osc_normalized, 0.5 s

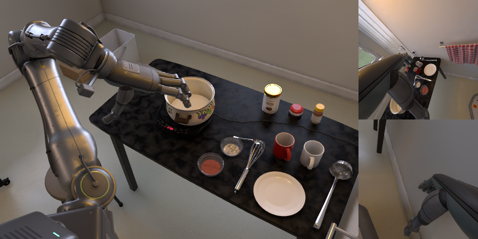R 345 -193 320, 0 0 -100, 100 0 0, 114, tips 18 -13 147, 25 124 148, 5 125 149, -15 125 145, -33 123 122. L 266 365 1361, 0 -1 -100, -100 -4 0, 114, tips 18 42 126, 25 -153 126, 5 -153 127, -15 -154 124, -36 -146 102. Camera 293 -176 1911, 6 68 -73, 98 -17 -8

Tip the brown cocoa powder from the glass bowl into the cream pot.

[0.001, 0.002, -0.002, 0.000, 0.000, 0.000, -1.00, 0.000, 0.000, 0.000, 0.000, 0.000, 0.000, 0.000, 0.000, 0.000, 0.000, 0.000, 0.000, 0.000, 0.000, 0.000, 0.622, 0.195, -0.289, -0.103, -0.062, 0.277, -1.00, 0.003, -0.039, 0.029, -0.002, 0.026, 0.022, 0.000, 0.021, 0.012, 0.000, 0.013, 0.006, 0.001, 0.010, 0.013]
